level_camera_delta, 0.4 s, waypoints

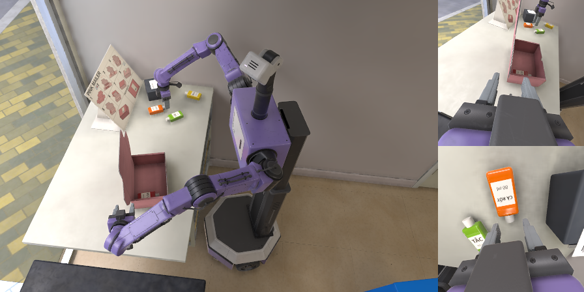R -251 1351 1347, 0 100 0, -37 0 93, 50. L -324 1190 587, -13 50 85, 99 0 15, 50. Base. Camera 1394, 4 79 61, 100 -5 0

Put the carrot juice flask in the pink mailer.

R497528498500499500492 L500500500500500500500
